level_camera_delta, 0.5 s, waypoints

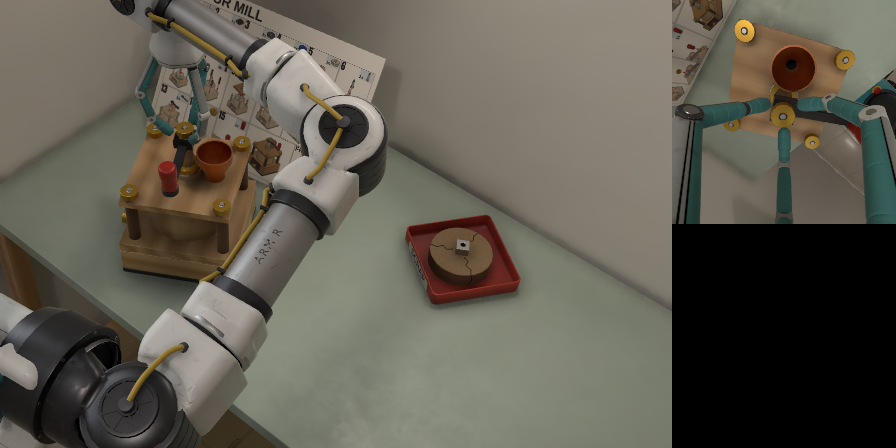R -167 1008 1109, 0 100 0, -40 0 -92, 34, tips 0 -24 199, 20 12 199, -20 12 199. Camera 1272, 5 74 67, 100 -7 0

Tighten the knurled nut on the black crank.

R500500500499548500488t500505500i495497500m504497500
